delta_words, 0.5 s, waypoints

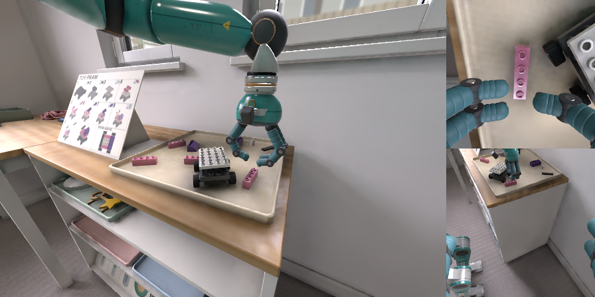R 402 -85 -71, -51 52 68, 78 -5 62, 126, tips 0 -75 146, 12 74 147, -12 74 147. L 69 156 303, -1 100 0, -88 -1 48, 21, tips 0 20 130, 12 -18 131, -12 -18 130. Base. Head 38 22. Camera 209, 0 37 93, 100 0 0

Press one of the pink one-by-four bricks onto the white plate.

R right 0 tipaway 0 L left 1 down 9 tipaway 0 open 1t500501500i500500500m500500500 B500500500 E497500
